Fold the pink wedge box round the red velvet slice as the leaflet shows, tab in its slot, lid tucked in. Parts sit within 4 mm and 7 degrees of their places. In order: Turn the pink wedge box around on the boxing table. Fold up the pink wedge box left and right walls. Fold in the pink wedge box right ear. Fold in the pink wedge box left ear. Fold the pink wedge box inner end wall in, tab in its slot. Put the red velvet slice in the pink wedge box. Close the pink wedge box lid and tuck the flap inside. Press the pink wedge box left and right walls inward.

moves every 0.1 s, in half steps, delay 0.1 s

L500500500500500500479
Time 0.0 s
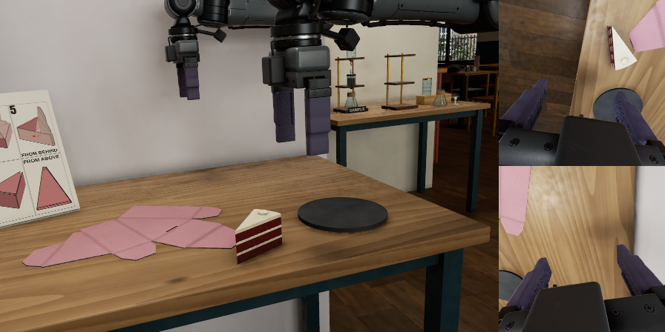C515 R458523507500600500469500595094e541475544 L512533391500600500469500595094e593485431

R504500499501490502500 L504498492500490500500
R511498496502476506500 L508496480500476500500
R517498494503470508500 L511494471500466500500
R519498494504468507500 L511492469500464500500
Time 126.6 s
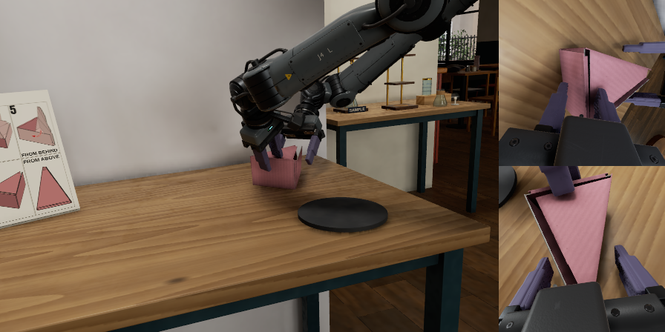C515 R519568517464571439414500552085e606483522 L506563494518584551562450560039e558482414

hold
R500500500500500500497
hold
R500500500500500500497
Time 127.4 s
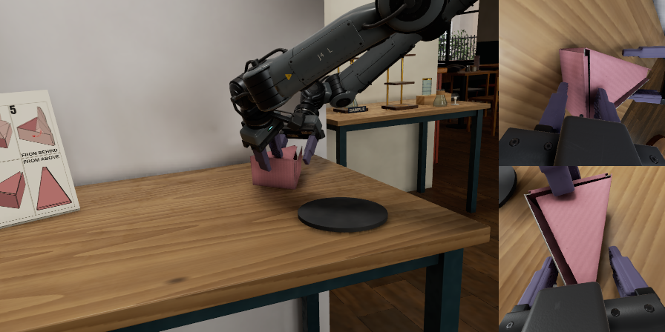C515 R519568517464571439414500552073e606483522 L506563494518584551562450560039e558482414

hold
R500500500500500500497
hold
R500500500500500500497
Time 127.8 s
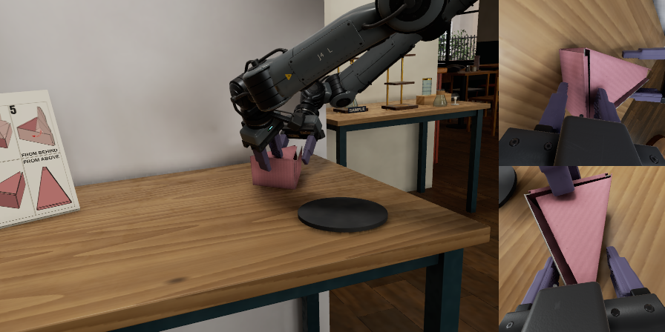C515 R519568517464571439414500552067e606483522 L506563494518584551562450560039e558482414

hold
R500500500500500500497
hold
R500500500500500500497
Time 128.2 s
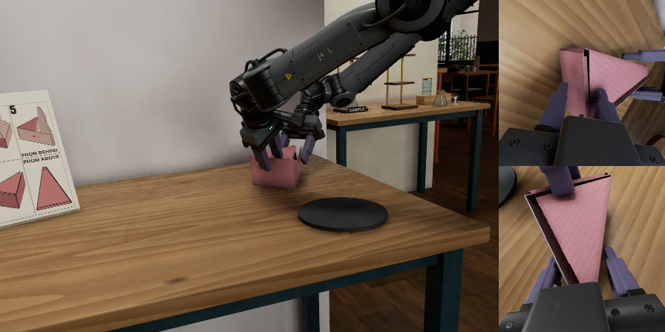C515 R519568517464571439414500552061e606483522 L506563494518584551562450560039e558482414

hold
R500500500500500500497
hold
R500500500500500500497
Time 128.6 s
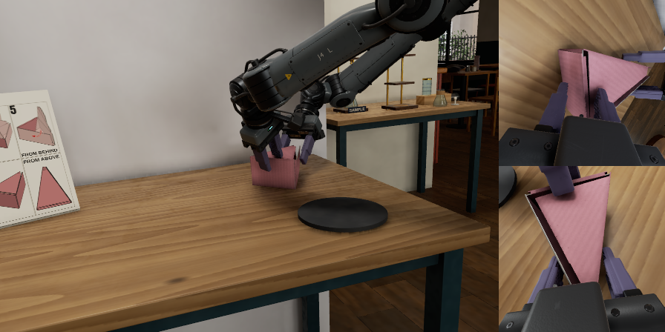C515 R519568517464571439414500552057e606483522 L506563494518584551562450560039e558482414

hold
R500500500500500500497
hold
R500500500500500500497
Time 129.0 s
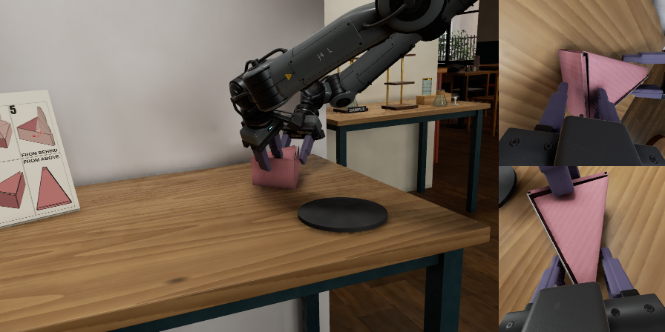C515 R519568517464571439414500552052e606483522 L506563494518584551562450560039e558482414

hold
R500500500500500500497
hold
R500500500500500500497
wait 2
R500500500500500500540 L499482498500500500540
